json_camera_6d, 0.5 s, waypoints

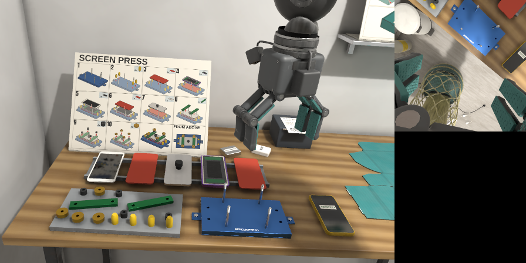R 134 11 556, -7 89 46, 92 -12 38, 112. Base. Camera 533, 7 -89 -46
{"arm": {"position": [0.134, 0.011, 0.556], "rotation": [-0.390, -0.443, 0.807, 0.918, -0.124, 0.376], "gripper": 0.112}, "base": [0.000, 0.000, 0.000]}

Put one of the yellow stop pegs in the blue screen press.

{"arm": {"position": [0.134, 0.011, 0.556], "rotation": [-0.390, -0.443, 0.807, 0.918, -0.124, 0.376], "gripper": 0.112}, "base": [0.028, 0.000, 0.035]}
